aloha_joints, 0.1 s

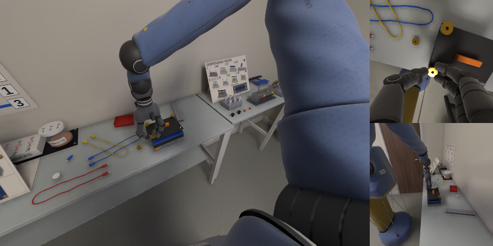R joints 128 24 -123 125 -58 19 -103, 606 -70 121, 0 0 -100, 33 -95 0, 13, tips 0 -18 176, 15 16 177, -15 17 178. Torso joints 619. Base. Camera 134 -38 592, 69 -29 -66, -39 -92 0
[2.229, 0.426, -2.155, 2.182, -1.014, 0.330, -1.801, 0.08, 0.000, -0.018, 0.176, 0.015, 0.016, 0.177, -0.015, 0.017, 0.178, 0.619, 0.000, 0.000, 0.000]

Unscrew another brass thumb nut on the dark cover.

[2.251, 0.419, -2.180, 2.187, -0.986, 0.337, -2.203, 0.00, 0.000, -0.009, 0.173, 0.015, 0.012, 0.175, -0.015, 0.009, 0.175, 0.617, 0.000, 0.000, 0.000]
